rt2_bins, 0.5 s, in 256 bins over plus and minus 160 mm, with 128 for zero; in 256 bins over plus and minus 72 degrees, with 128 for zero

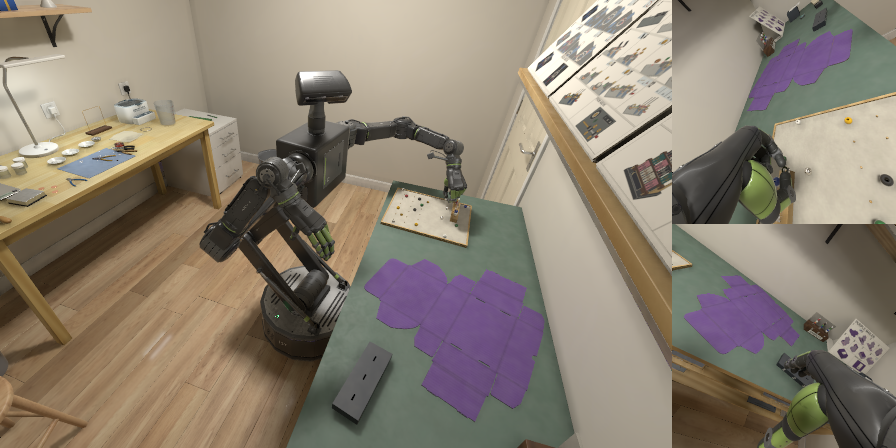R 256 -440 251, 0 0 -100, 100 0 0, 96, tips 15 -12 123, 21 106 124, 4 106 125, -13 107 122, -28 104 102. L 527 260 99, 0 0 -100, -55 83 1, 1, tips 18 -34 106, 18 -57 108, 7 -45 64, -10 -42 57, -22 -41 52. Base. Camera 588 -1036 835, -32 73 -60, 89 45 6

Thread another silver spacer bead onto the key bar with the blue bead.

0 129 128 128 128 128 128 0 128 128 128 128 128 128 128 128 128 128 128 128 128 128 128 162 140 126 128 128 136 255 128 128 128 128 128 128 128 128 128 128 128 128 128 128 128 128 128 128
